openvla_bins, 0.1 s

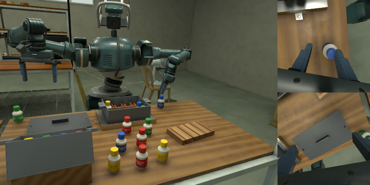R -419 -58 781, -7 95 32, -99 -3 -11, 110. L 147 -11 1186, -35 89 29, -4 -32 95, 46. Base. Camera 492, 6 -95 -32

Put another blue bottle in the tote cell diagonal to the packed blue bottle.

128 128 128 128 128 128 255 131 127 134 127 136 133 110 128 128 128
